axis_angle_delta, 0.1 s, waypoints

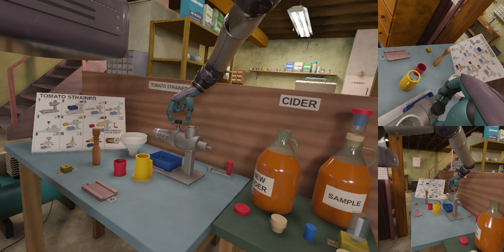R 568 103 966, 0 -1 -100, -50 87 -1, 31, tips 15 24 125, 24 70 126, 7 70 126, -10 40 66, -21 39 59. Camera -38 -335 1110, 82 53 -21, 56 -82 9

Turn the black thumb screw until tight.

position: -0.2 0.2 0.1; rotation: 0.00 0.02 1.00 37.5; gripper: 3.2; thumb: 0.0 0.0 0.0; index: -0.1 0.1 0.0; middle: 0.0 0.1 0.0; ring: 0.0 0.0 0.0; little: 0.0 0.0 0.0
